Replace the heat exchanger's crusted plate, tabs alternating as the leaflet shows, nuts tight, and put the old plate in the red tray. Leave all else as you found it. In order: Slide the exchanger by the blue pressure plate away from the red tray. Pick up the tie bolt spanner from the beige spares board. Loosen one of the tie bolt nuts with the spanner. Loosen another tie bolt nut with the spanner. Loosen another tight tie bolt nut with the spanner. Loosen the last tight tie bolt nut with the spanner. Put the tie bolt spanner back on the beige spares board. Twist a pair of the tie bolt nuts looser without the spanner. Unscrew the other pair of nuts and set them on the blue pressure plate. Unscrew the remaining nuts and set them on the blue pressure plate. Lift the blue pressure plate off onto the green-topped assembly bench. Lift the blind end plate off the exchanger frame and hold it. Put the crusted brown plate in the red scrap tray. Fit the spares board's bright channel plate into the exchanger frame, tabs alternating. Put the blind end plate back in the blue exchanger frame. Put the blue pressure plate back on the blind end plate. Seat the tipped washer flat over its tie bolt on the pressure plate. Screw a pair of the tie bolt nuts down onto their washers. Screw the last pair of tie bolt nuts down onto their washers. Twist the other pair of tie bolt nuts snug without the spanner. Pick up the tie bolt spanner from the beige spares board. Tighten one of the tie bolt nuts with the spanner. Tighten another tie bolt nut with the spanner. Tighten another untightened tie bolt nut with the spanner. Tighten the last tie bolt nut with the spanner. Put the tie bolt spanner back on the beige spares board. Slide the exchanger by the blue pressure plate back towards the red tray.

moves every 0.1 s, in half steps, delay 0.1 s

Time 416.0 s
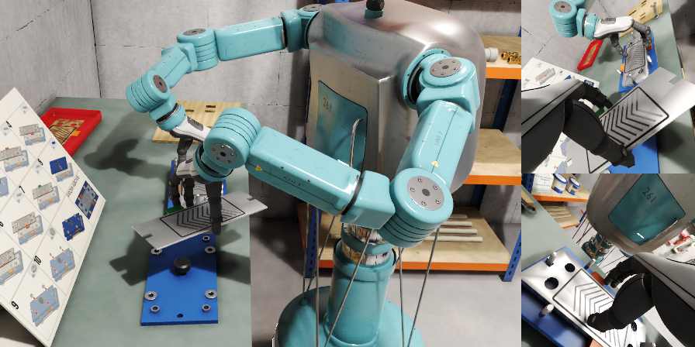C529 R475641507502600500599498516056t515511624i521578625m504585625e467589567 L480627442498600501566502425083t515506624i523416626m506400626e562600410

Rt500504500i500495500m500495500
Rt500504500i500495500m500495500
Rt500504500i500495500m500495500
Rt500504500i500495500m500495500
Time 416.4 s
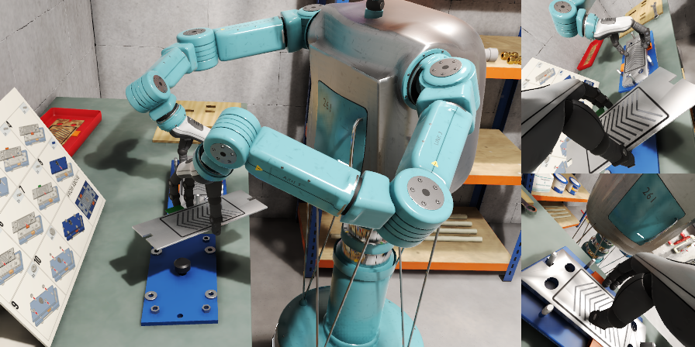C529 R475641507502600500599498516045t515515624i521572625m504579625e467589567 L480627442498600501566502425083t515506624i523416626m506400626e562600410

Rt500504500i500495500m500495500
Rt500504500i500495500m500495500
Rt500505500i500495500m500495500 Lt502484502
Rt500505500i500495500m500495500
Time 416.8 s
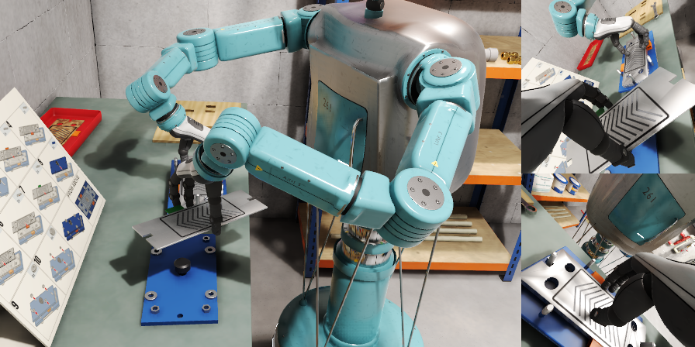C529 R475641507502600500599498516035t515520624i521566625m504573625e467589567 L480627442498600501566502425083t515506624i523416626m506400626e562600410

Rt500505500i500495500m500495500
Rt500505500i500495500m500495500
Rt500505500i500495500m500495500
Rt500505500i500495500m500495500
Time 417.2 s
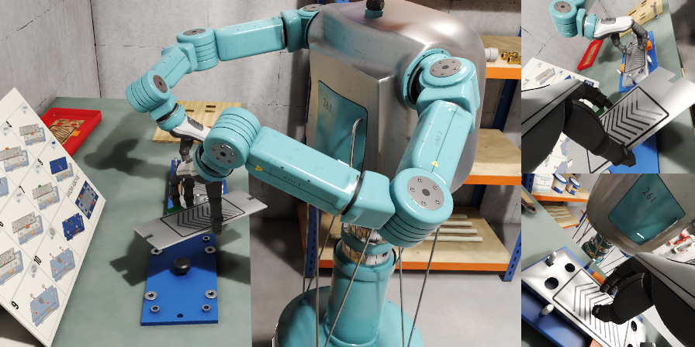C529 R475641507502600500599498516023t515525625i521560625m504567625e467589567 L480627442498600501566502425083t516506624i523416626m506400626e562600410

Rt500505500i500495500m500495500 Lt499485502
Rt500505500i500495500m500495500
Rt500505500i500495500m500495500
Rt500505500i500495500m500495500
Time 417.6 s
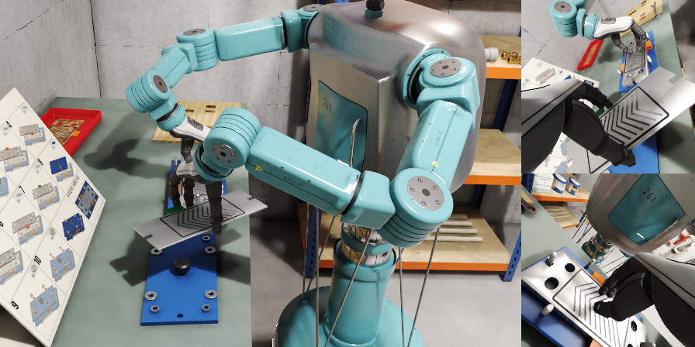C529 R475641507502600500599498516012t515531625i521555626m504561626e467589567 L480627442498600501566502425083t516506624i523416626m506400626e562600410

Rt500505500m500495500
Rt500506500m500495500
Rt500506500m500494500
Rt500506500m500494500
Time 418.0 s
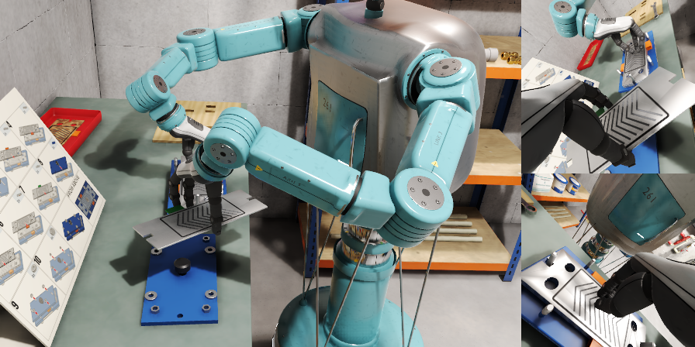C529 R475641507502600500599498516001t515537625i521551626m504555626e467589567 L480627442498600501566502425083t516506624i523416626m506400626e562600410

Rm500498500
Rt500506498i500497499m500498499
Rt500509497i500494498m500498499
Rt500507498i500495498m500498499
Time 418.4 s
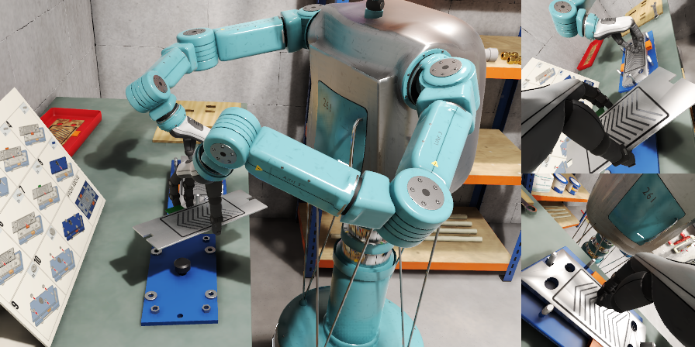C529 R475641507502600500599498516000t515542624i522551626m504550625e467589567 L480627442498600501566502425083t516506624i523416626m506400626e562600410

Rt500503499i499497499m500499500
Ri499497499
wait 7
Lt498484502m501508500
hold
hold
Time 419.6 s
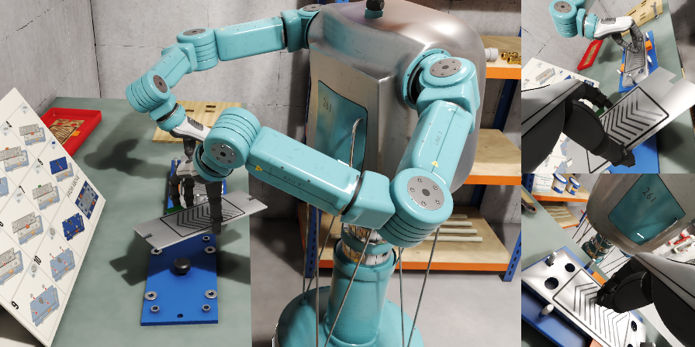C529 R475641507502600500599498516000t515541624i521551626m504550625e467589567 L480627442498600501566502425083t514506624i523416626m507400625e562600410

hold
Lt501485502
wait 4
Lt502484502
hold
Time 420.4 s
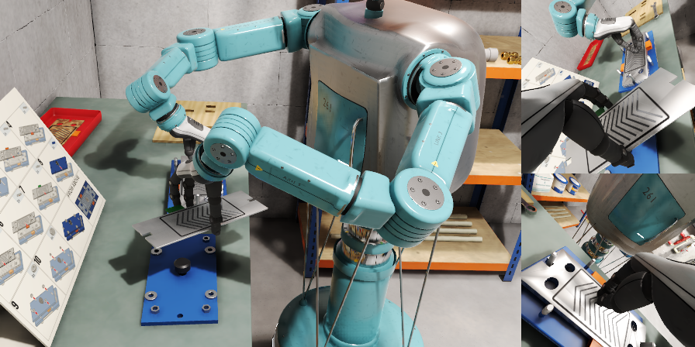C529 R475641507502600500599498516000t515541624i521551626m504550625e467589567 L480627442498600501566502425083t514506624i523416626m507400625e562600410

hold
hold
hold
Rt501503499i500498499
hold
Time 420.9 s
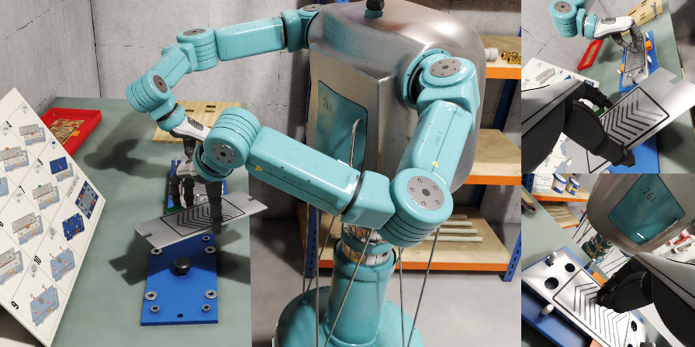C529 R475641507502600500599498516000t515541624i521551626m504550625e467589567 L480627442498600501566502425083t515506624i523416626m507400625e562600410

hold
R500482500i500497499
R500460500t500503499
R500446500
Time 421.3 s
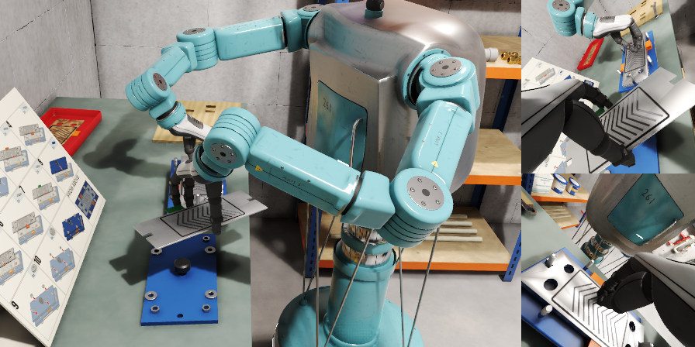C529 R475637507502600500599498515000t515541624i521551626m504550625e466588567 L480627442498600501566502425083t515506624i523416626m507400625e562600410

R500444503501504501500t501504499i499496499
R495448517500524500500e488472539
R488456536500546500500 L499498504
R483466556500564500500t501503499i500497499 L496494521500492500500e499494499
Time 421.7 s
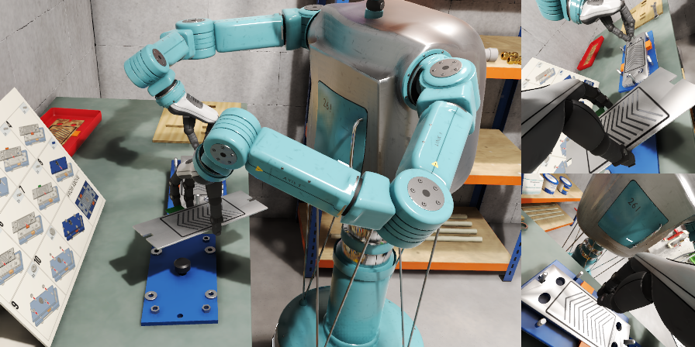C529 R474627510501600500600499499000t515541624i521551626m504550625e464583575 L480627442498600501566502425083t515506624i523416626m507400625e562600410

R479472566500572500500t500503499i500498499 L493490543500482500500
R477478574500578500500 L493488557500474500500
R476484579501582499500 L492492564503472500500
R476488581501584499500t501503499e537488639 L491494568503470500500
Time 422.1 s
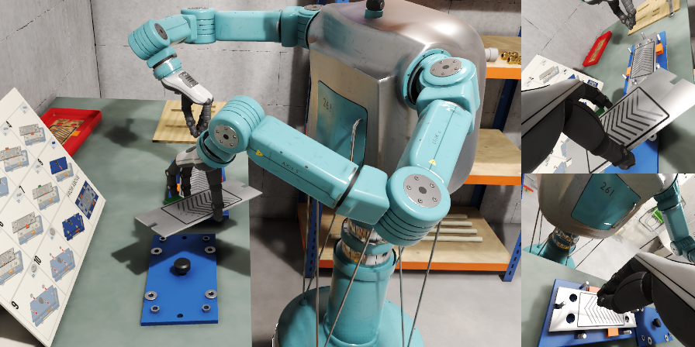C529 R470622525501600499585499447000t514540625i521549625m504550625e466581602 L479625452498600501577502437083t516506624i523416626m507400625e560599411

R474494583500584500500e551484636 L490498572503470500500
R474496583500584500500 L490498575503468500500
R474500583500582500500 L490500575503466500500
R476504579501580499500 L490502578501466499500
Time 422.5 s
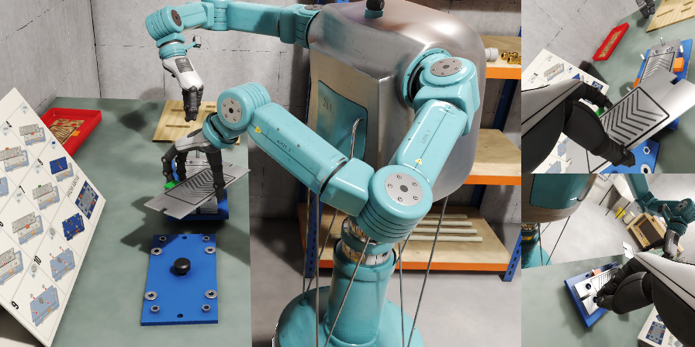C529 R464621542500600499540499408000t514539625i521549625m504550625e478579629 L476625467498600502590503456083t516506624i523416626m507400625e554601415

R477508574501576499500 L488506580500466500500
R479514566501568499500i501501500 L490508578501466501500
R483518556500558500500t500504498 L491510577503466500500
R490512531500536500500t500503498 L491512574503466500500
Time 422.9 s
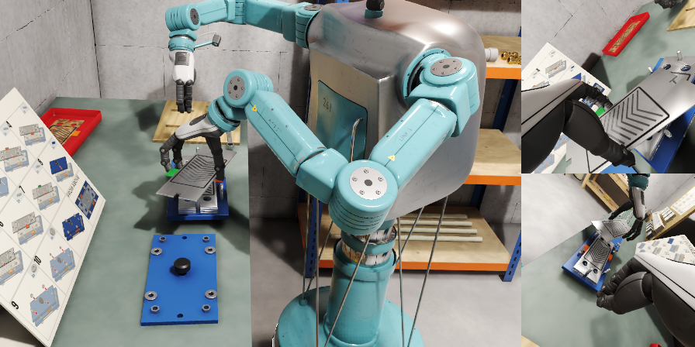C529 R460624556500600499492499400000t514539625i521548625m504550625e492578643 L474627484497600503598503479083t516506624i523416626m507400625e544604424

L490514572501468501500
R499502501t501504499i500501500 L489520567501470501500m499508500
L491524560503470500500
L492528553503472500500
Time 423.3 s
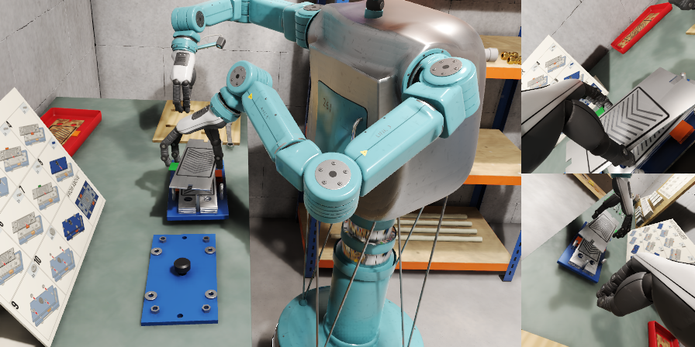C529 R460624557500600499486499401000t514539624i522548625m504550625e494577645 L472630498496600503600504502083t516506624i523416626m506400625e535607437

L496530543501478501500e479512546
R500500500500502500500 L497522524500486500500
hold
L500500500
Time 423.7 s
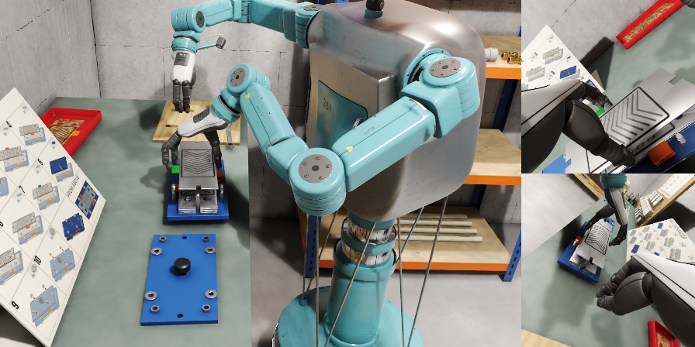C529 R460624557500600499485500401000t514539624i521548625m504550625e494577645 L471635503496600503599504513083t516506624i523416626m506400625e532609443

hold
Ri500502500
L500502500500502500500
L500506497503504500500
Rt500503498 L500510497503504500500
L500510497
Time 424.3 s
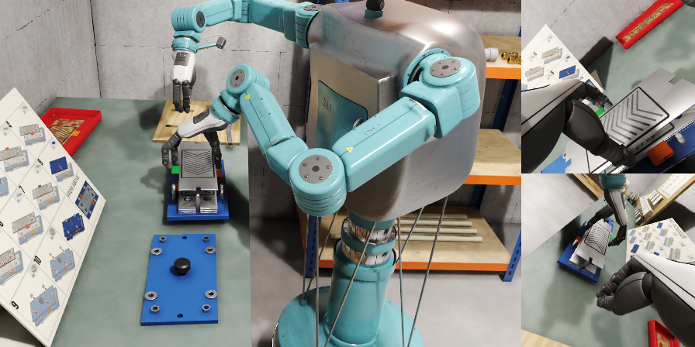C529 R460624557500600499485500401000t514539624i521548625m504550625e494577645 L471636503496600504599503511083t516506624i523416626m506400625e533610442

L500508500
L500504500
L500502500
hold
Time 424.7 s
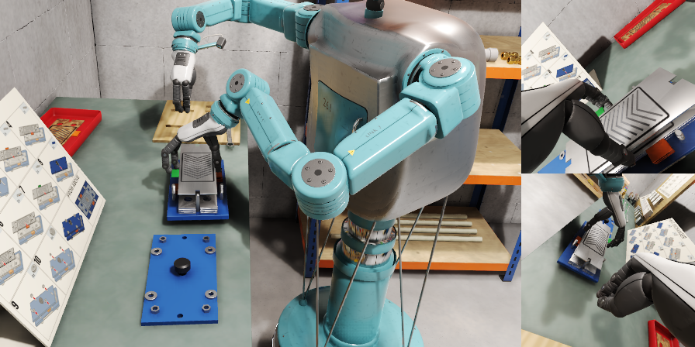C529 R460624557500600499485500401000t514539623i521548625m504550625e494577645 L471637503496600505599503511083t516506624i523416626m506400625e533611442

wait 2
L500502500
L500504500
L500508500
L500510500
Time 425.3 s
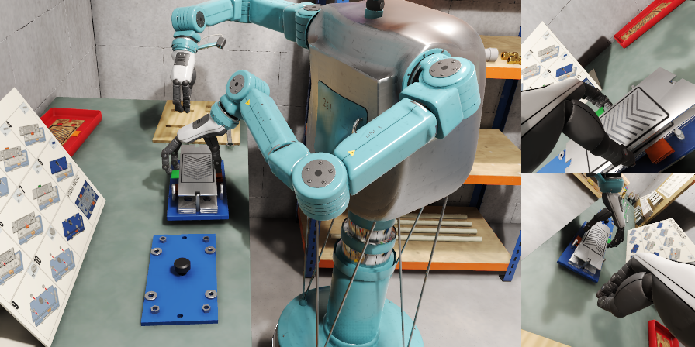C529 R460624557500600499485500401000t514539623i521548625m504550625e494577645 L471638503496600505599503511083t516506624i523416626m506400625e533611442

L500512500
L500512500
L500514500
L500516500
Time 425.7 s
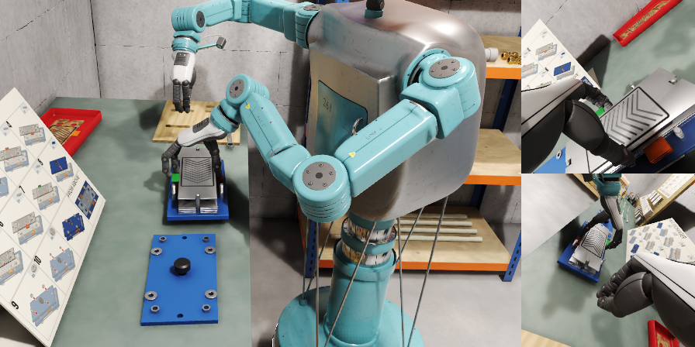C529 R460624557500600499485500401000t514539623i521548625m504550625e494577645 L471640503496600505599504511083t516506624i523416626m506400625e534613442

L500514500t499484502
L500512500
L500510500
L500508500
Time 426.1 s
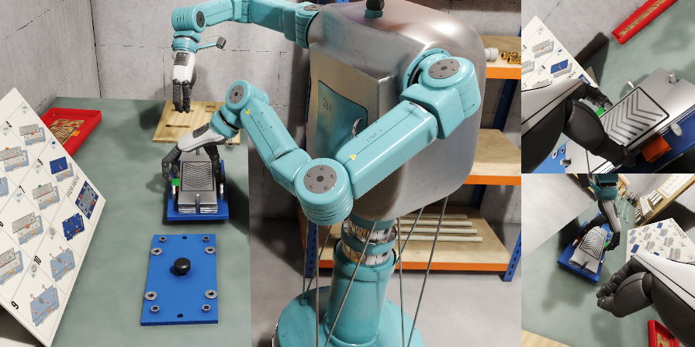C529 R460624557500600499485500401000t514539623i521548625m504550625e494577645 L471643503496600505599504511083t515506624i523416626m506400625e535614442

hold
hold
Rt501504499
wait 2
L500502500t500492502i500504500m500504501
L500504500t501500500i500501500m500501500
Lt500501500i500499500m500499500
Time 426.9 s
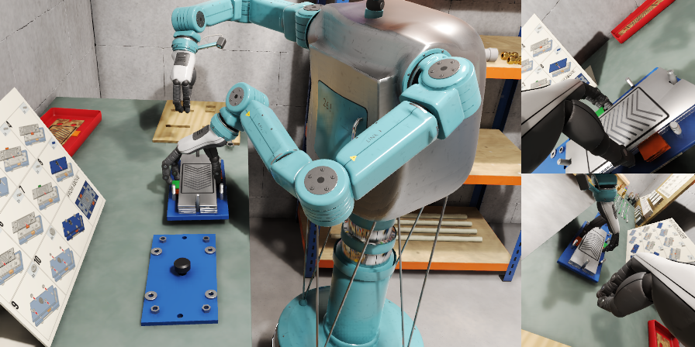C529 R460624557500600499485500401000t514539623i521548625m504550625e494577645 L471644503496600505599503511084t515507624i523416626m506400625e535614442

Lt500501500i500498500m500498500
Lt500501500i500497500m500497500
L500498500t500502500i500497500m500497500
L500488500t500504499i500487500m500496500
L500474500t500503499i500485500
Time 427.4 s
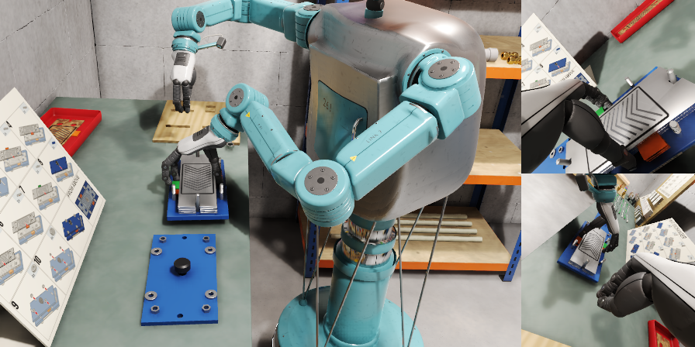C529 R460624557500600499485500401000t514539623i521548625m504550625e494577645 L471644503496600505599503511091t515510624i523412626m506396625e535614442

L501456501i500487499
L501444501i500492498
L500460500e489476498
L500484500
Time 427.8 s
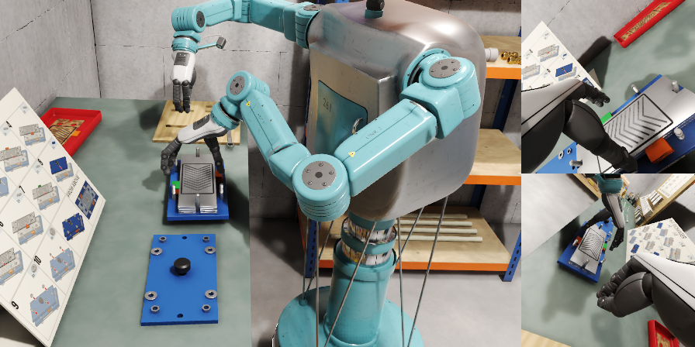C529 R460624557500600499485500401000t514539623i521548625m504550625e494577645 L471635503496600505599504511096t515512623i524396625m506394625e533610442

hold
Li500499500
hold
hold
hold
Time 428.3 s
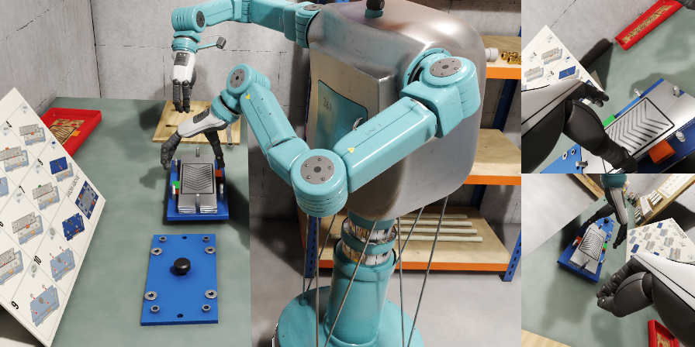C529 R460624557500600499485500401000t514539623i521548625m504550625e494577645 L471634503496600505599503511096t515512623i524394624m506394625e533609442

L499488475500508500500t500489502i500506502m500505500
L501474449500516500500t500483502i500511502m500511500
R500498497 L502472428499522499500t500484501i500512501m500512500
L503480421499524499500t500488500i500510500m500512500
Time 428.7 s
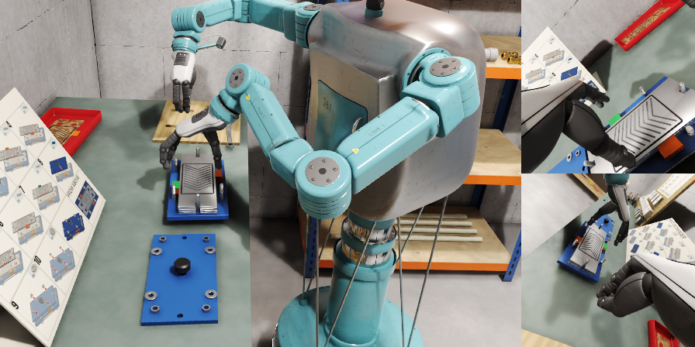C529 R460624557500600499485499401000t514539623i521548625m504550625e494577645 L472631497496600505600503503084t516501625i524402626m506401625e536607435

R500500500 L501486411499524499500t500490500i500508499m500512500
L503492407497526500500t499488500i500510500m500512500
L503498401497528500500t500492500i500510500m500512500
L503502401499528499500i500511500m500505500
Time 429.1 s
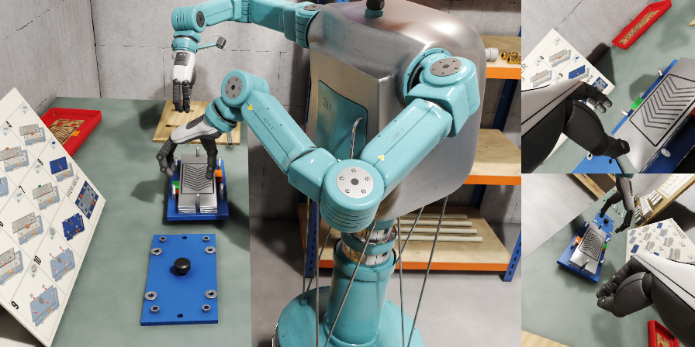C529 R460624557500600499485499401000t514539623i521548625m504550625e494577645 L472629478498600503599503485057t515487625i523414626m506416625e547604421

L501506400499526499500t500497500i500504500m501505500
Ri501502500 L503510401496526499500i500505500m501503500
L503516404496528499500i500501500
L503520407497528500500i500502500m500502500
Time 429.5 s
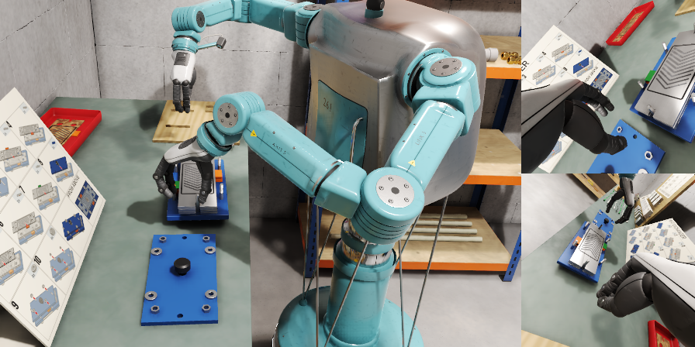C529 R460624557500600499485499401000t514539623i522548625m504550625e494577645 L473630457499600502594502466047t515484625i523422626m507422626e557602414

Ri500502500 L503530412497526500500
Ri500502500 L503536421497524500500
Ri500502500 L501544435497522500500
L501544449497518500500e506504497
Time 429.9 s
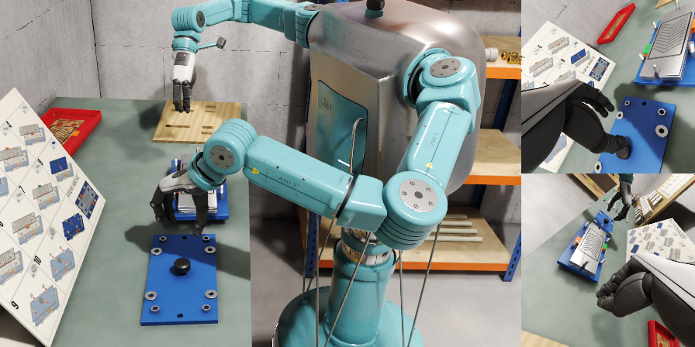C529 R460624557500600499485499401000t514539623i522548625m504550625e494577645 L473636440499600501586501450045t515483625i523423626m507423625e562602411

L501530473497512500500
L501512490
hold
L500500500
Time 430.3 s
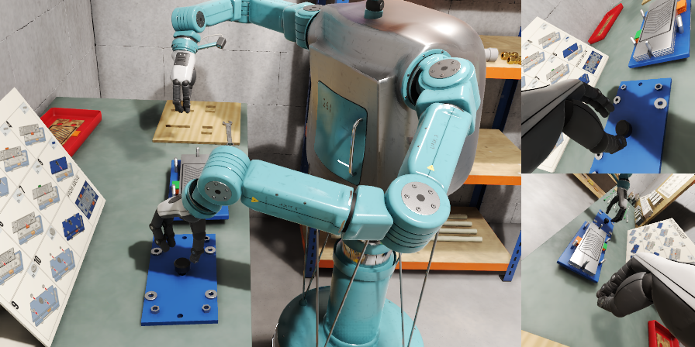C529 R460624557500600499485500401000t514539623i522548625m504550625e494577645 L473642435499600500583501444045t515483625i523423626m507423625e562603411

hold
L499510501
L500530503
L500542503
